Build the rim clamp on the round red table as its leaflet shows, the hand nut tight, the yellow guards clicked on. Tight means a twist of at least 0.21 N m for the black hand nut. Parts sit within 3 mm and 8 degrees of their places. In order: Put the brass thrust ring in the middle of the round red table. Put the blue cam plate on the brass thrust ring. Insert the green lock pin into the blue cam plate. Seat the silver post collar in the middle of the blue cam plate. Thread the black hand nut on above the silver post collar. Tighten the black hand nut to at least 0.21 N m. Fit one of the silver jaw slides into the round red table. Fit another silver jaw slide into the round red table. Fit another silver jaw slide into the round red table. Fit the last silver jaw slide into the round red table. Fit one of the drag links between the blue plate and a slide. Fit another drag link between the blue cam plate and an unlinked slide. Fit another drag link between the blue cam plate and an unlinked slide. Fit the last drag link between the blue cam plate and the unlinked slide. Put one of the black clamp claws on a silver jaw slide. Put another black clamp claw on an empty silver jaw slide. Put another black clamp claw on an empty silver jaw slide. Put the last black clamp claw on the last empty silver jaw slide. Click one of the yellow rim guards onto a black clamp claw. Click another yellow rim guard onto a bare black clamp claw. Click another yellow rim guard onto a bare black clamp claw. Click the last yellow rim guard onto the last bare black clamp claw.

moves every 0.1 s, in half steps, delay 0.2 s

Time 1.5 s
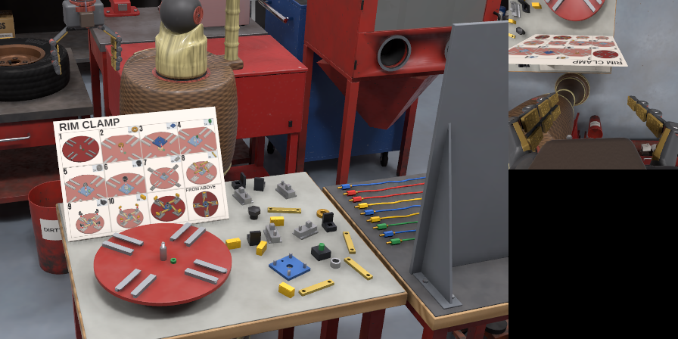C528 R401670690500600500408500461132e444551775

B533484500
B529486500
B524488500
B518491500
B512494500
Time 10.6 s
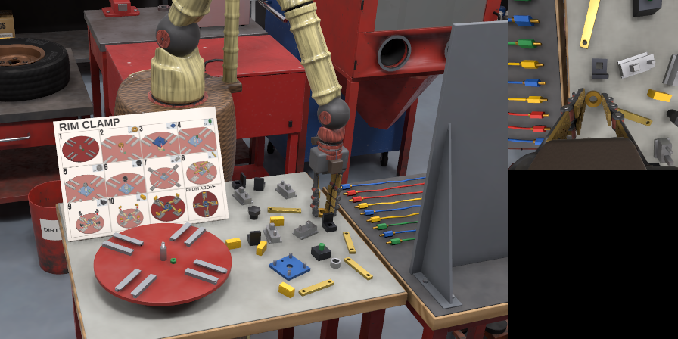C528 R559755676500600499408499461034e513599715

R448452462502488499500
R422458444501482502500
R407466430500480500500
R404470425500478500500
R401474427499478503500
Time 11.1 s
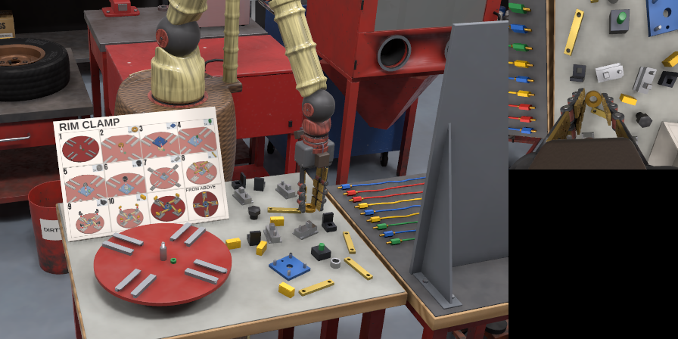C528 R546746667501600499413500451034e504593713

R401472427499476503500
R401472427498474501500
R399474425498474501500
R399474425498474501500
R401474424498474501500
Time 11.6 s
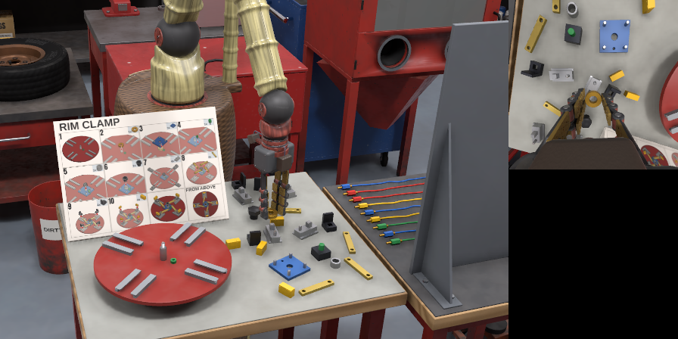C528 R519740646502600500426501432034e487589705

R401472424497474502500
R401474424498474504500
R399474425499476503500
R401474424498476501500
R401472424498476501500
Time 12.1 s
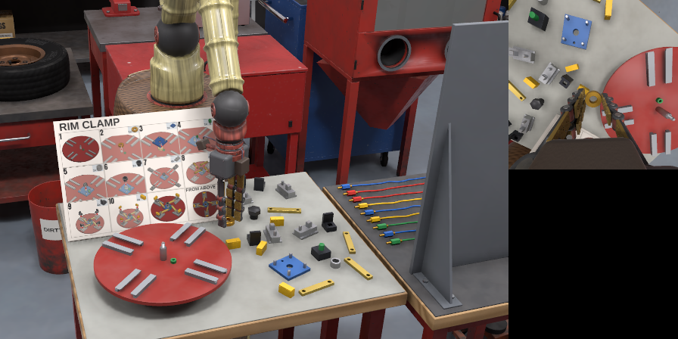C528 R492733625501600499445500416034e473588698

R401474427498476501500
R404478429498480501500
R413484435498482501500
R438496450498486501500
R464510471499492503500
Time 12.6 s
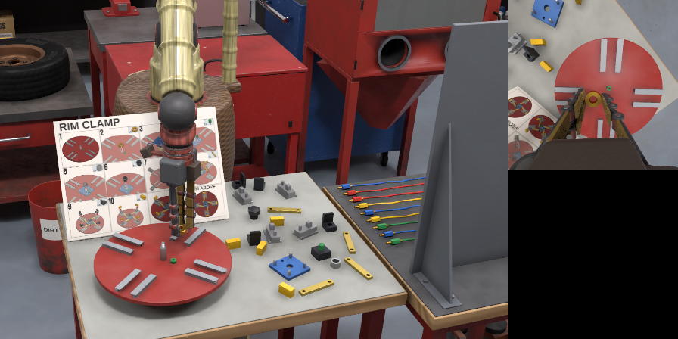C528 R465727605502600500464500407034e459592689

R485508488
hold
hold
hold
hold
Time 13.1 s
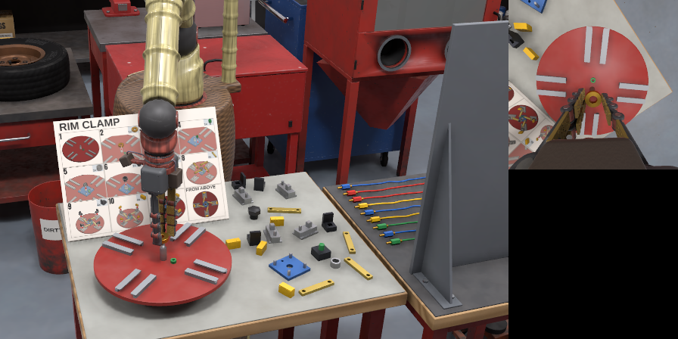C528 R458729599501600500469500405034e454596685

R501498502
R504498502
R505498504
hold
hold
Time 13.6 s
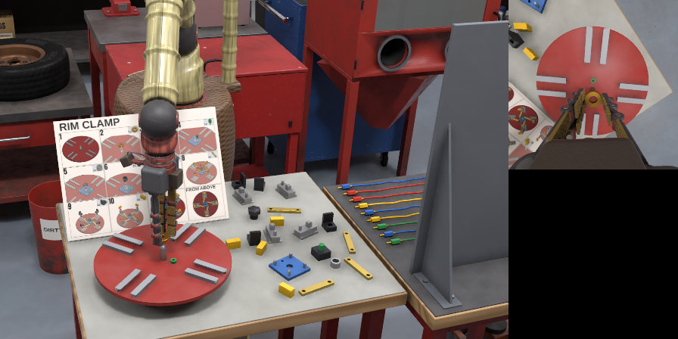C528 R458729599501600500469500405034e455596684

hold
R504508502
R505520504498500501500
R505528504
R502526503
R502526503
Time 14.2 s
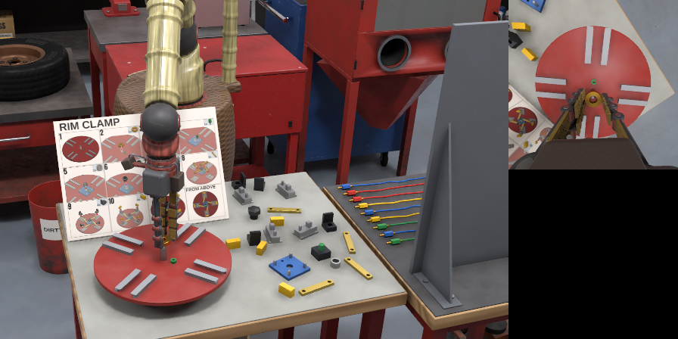C528 R459732600500600499469500405034e455598683

R501526504
R501526504
R499522503
R499510503
hold
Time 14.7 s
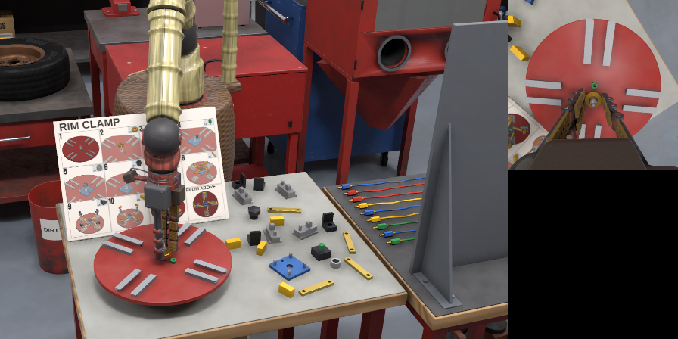C528 R459740600500600499469499405033e455602681

hold
R501496504500500500511
hold
hold
hold
hold
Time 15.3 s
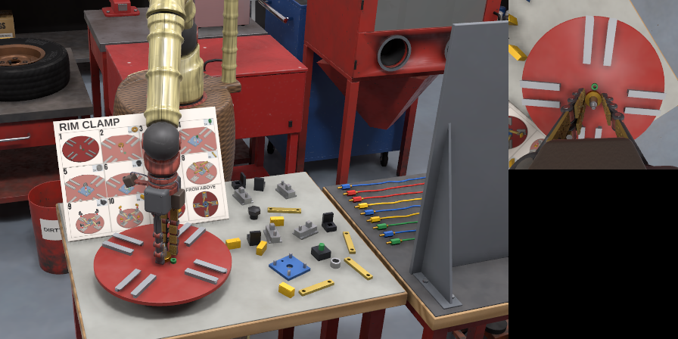C528 R459742600500600499469499405033e455603680

R501496502
hold
hold
hold
hold
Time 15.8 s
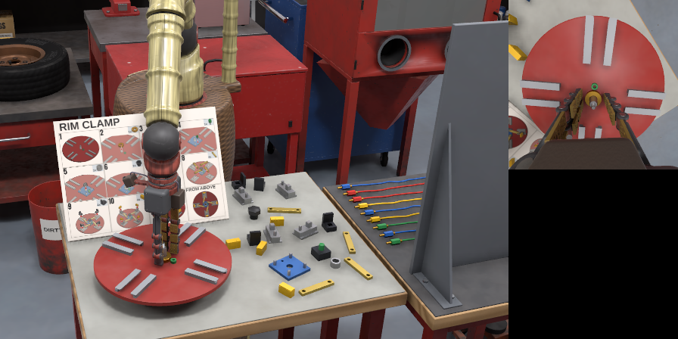C528 R459742600500600499469499405044e455603680

hold
R501494504
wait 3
R504478502498498501500
R511460505498494501540
R538460510500486500540
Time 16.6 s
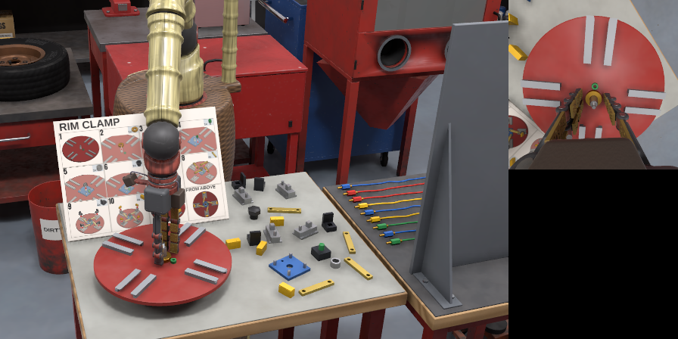C528 R459741600500600499469499405044e455603680

R569474516501476502540
R595490520501466502540
R611500522500460500539
R615506524500456500500
R613506525500454500500
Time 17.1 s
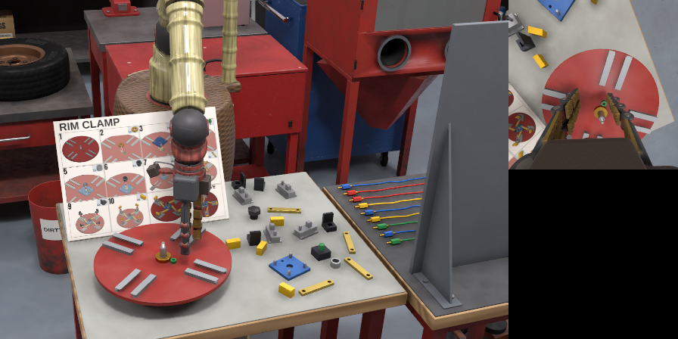C528 R476735603499600499490499400060e463598684

R614508527500452500500
R614508527502452499500
R615506524502452499500
R614508522500454500500
R607512522500460500500
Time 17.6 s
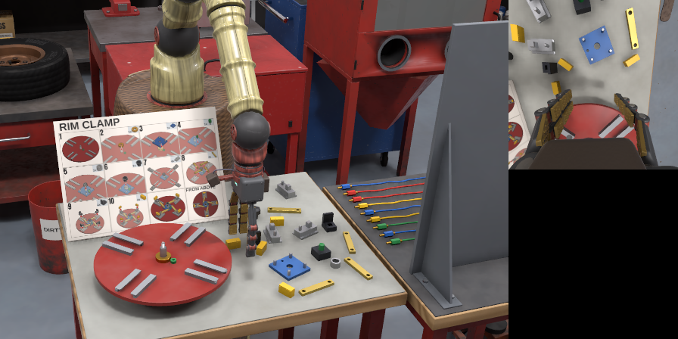C528 R508738609499600499534500406088e479601686

R594514521501468497500
R565518514501476497500
R534520508501486497500
R512512504501494497500
hold
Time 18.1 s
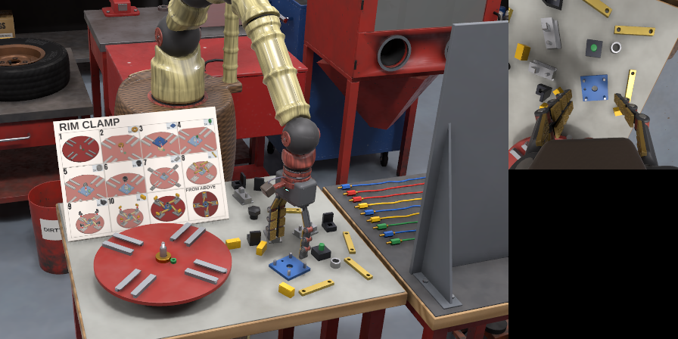C528 R533743614498600499562501422088e494607687

hold
hold
hold
R494498499
hold
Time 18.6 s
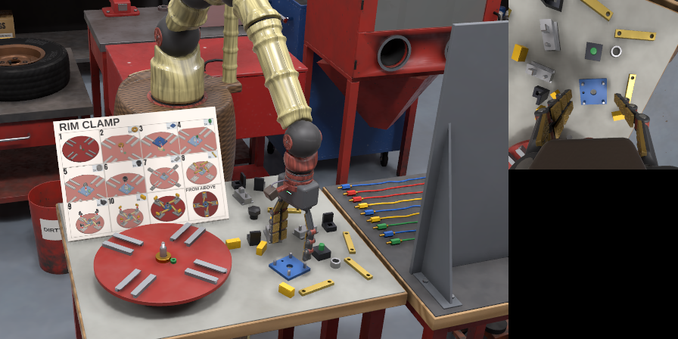C528 R534744614499600500563500423088e495608687

hold
hold
R496510501499500498500
R496526501
R496538501501500497500
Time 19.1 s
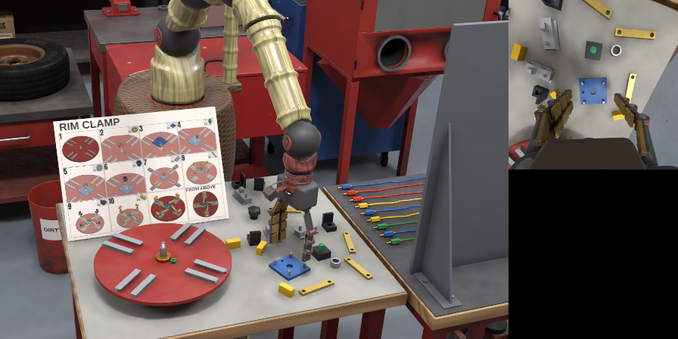C528 R533745613499600499563500423088e495608686

R497542499
R497538502
R498526501
R498510501
hold
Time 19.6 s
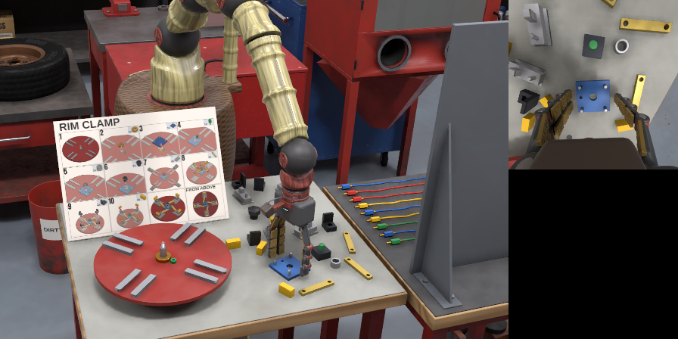C528 R533755613500600500563500423088e496614683

R497494502
R497496502500500500473
hold
hold
hold
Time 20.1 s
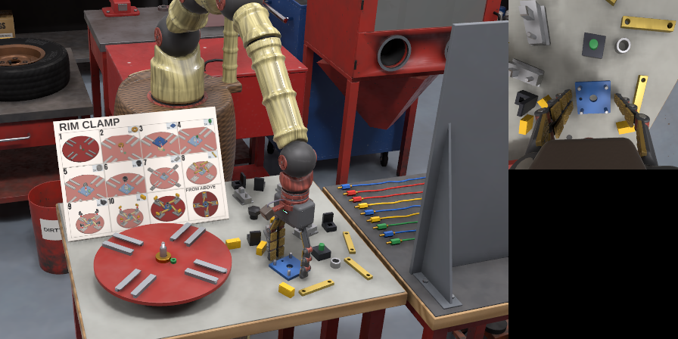C528 R533756613500600500563500423088e496616683

hold
hold
hold
hold
hold
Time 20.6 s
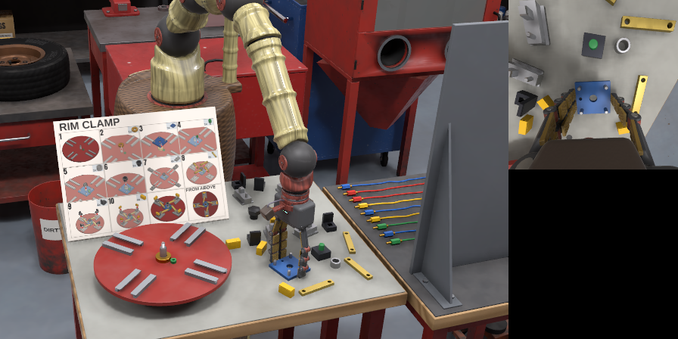C528 R533756613500600500563500423071e496616683

hold
R490474499500514500500
R480452499500532500500
R461438492497550499500
R440440492500564500500
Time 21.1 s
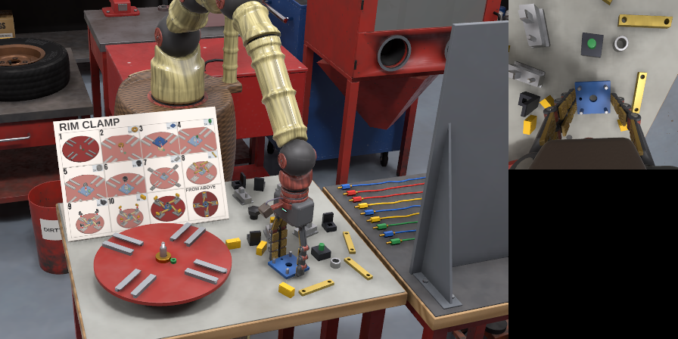C528 R532754613500600500557500418071e496615683

R429448487500570500500
R428458486500570500500
R431466486501570502500
R432468488501572502500
R433470490500572500500
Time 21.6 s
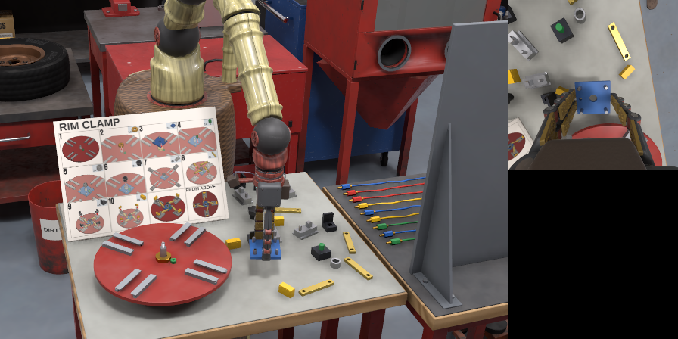C528 R515741610500600499499499400071e486604686

R433470490498570501500
R433472490500570500500
R433474490500570500500
R433474490500570500500
R433472490500572500500
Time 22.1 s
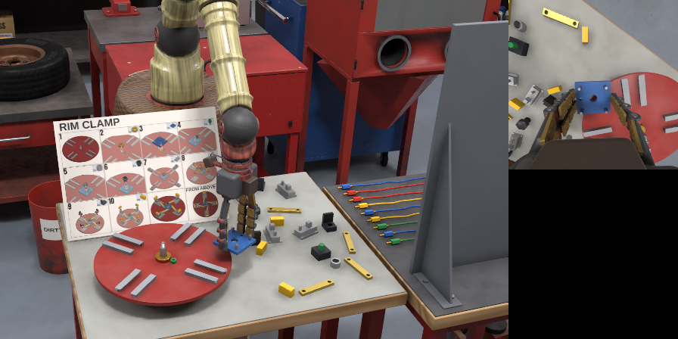C528 R497735607500600499436499424071e476599687

R433472490500572500500
R432472488498570501500
R430474489498570501500
R426474490500570500500
R422480487500570500500
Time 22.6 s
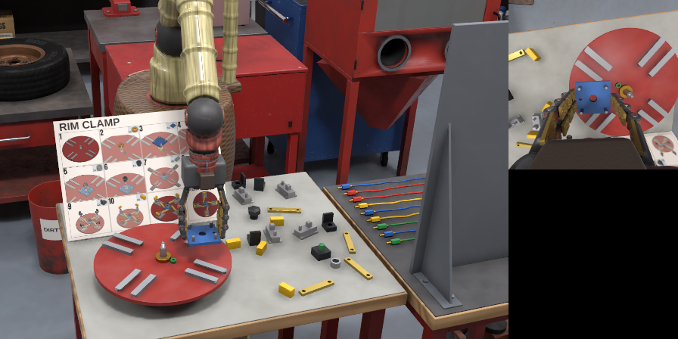C528 R478728603499600498402499482071e466595687

R422488487500568500500
R440506492500554500500
R463518496500536500500
R486514500498518501500
hold
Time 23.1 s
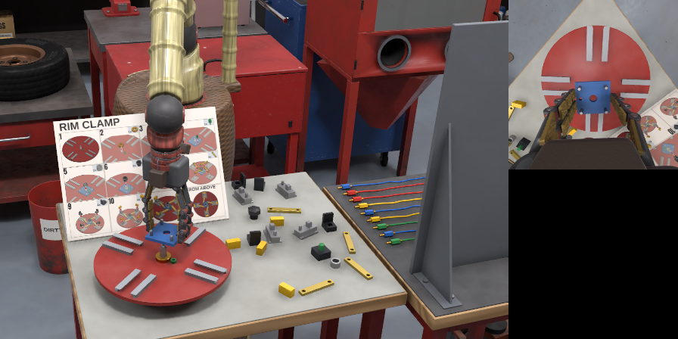C528 R459728600500600499408500540071e456595686

hold
hold
hold
hold
hold
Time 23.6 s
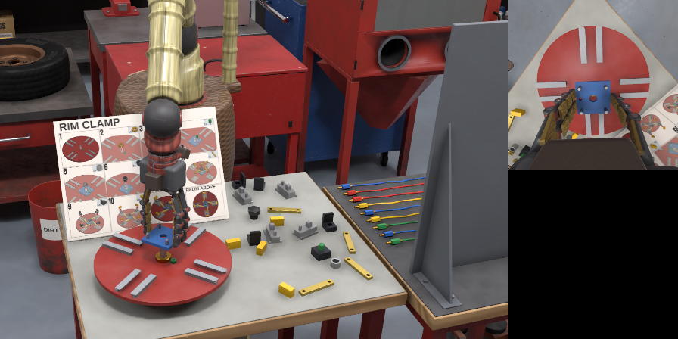C528 R459729600499600499410500544071e455596685

R504494502
hold
hold
hold
R499506503
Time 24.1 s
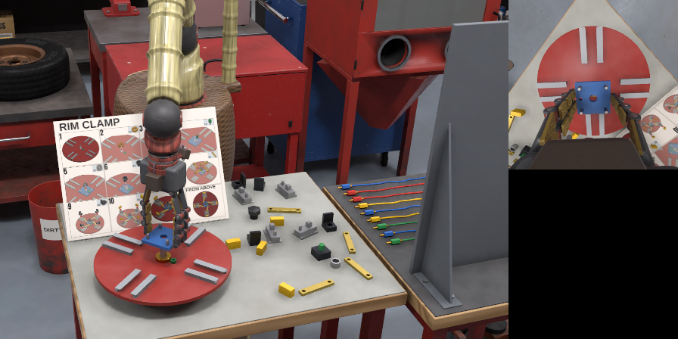C528 R459729600499600499410500544071e455596685

R498516501503500501500
R498522501
R500522500
R501522504
R501518504
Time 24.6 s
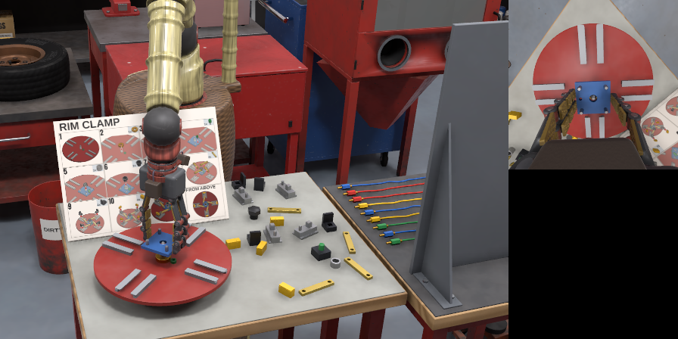C528 R458734600499600500410499544071e455599683

R501518504
R499516503
R501508502
hold
hold
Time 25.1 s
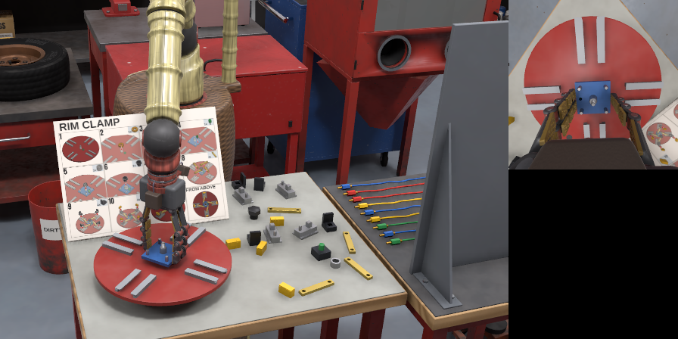C528 R458740600499600500410499544071e455602681

R502498503500500500510
hold
hold
hold
R499496503
hold
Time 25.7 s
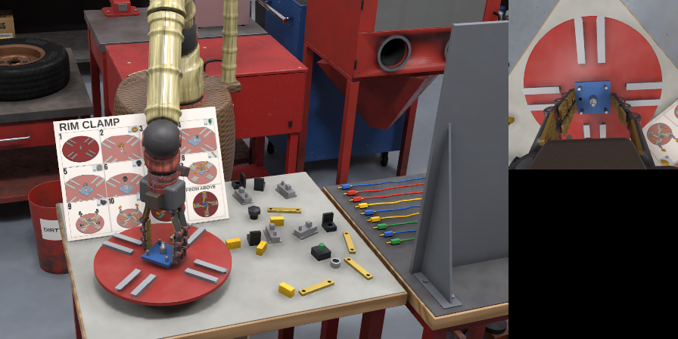C528 R458740600499600500410499544073e455603680

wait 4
R502496503
hold
hold
hold
R502474506500498500500
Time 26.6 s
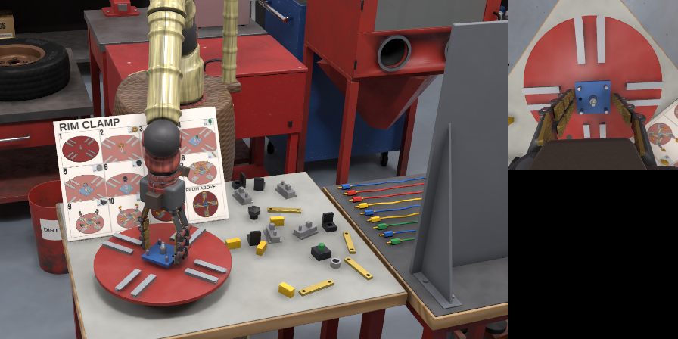C528 R458740600499600500410499544081e455602680

R505450511500494500460
R518434534500488500460
R532434563500484500460
R555446581500478500500
R575466590500474500500
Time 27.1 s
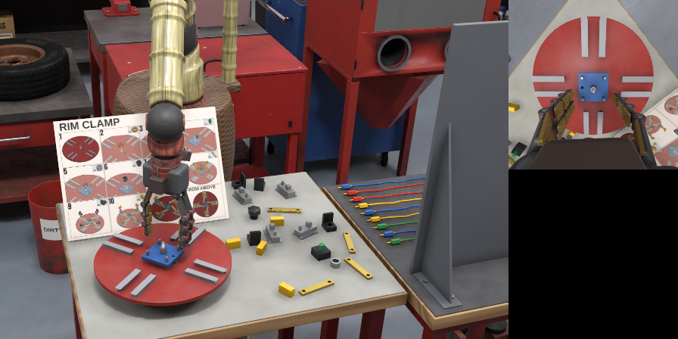C528 R461730605499600500407500538081e456596686

R596488575503474501500
R609502555503472501460
R618514539502470499461
R619518531502470499500
R619520526502470499500
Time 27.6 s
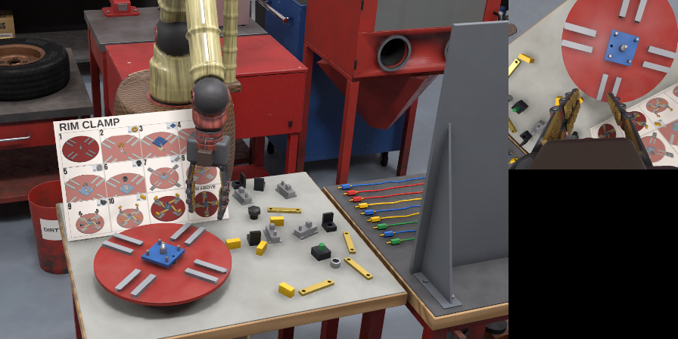C528 R485725623499600499401499514054e466585700

R621522522501470497500
R622524517501470497500
R622524512501470497500
R623524507501470497500
R620524504501472497500
